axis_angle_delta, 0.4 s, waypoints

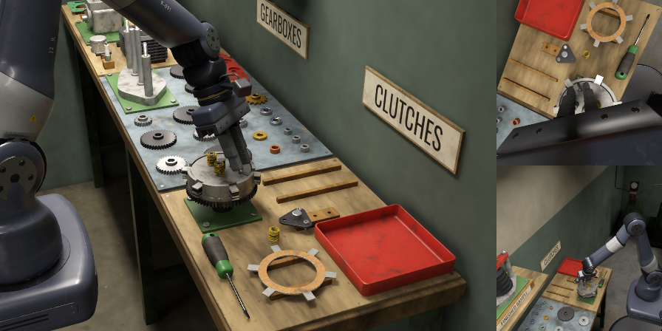R 466 67 122, 24 -32 -92, -79 -62 1, 17. Base. Camera 83 -880 715, 33 79 -51, 92 -39 0

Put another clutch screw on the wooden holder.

position: 0.0 0.0 -0.9; rotation: 0.22 0.44 0.87 0.1
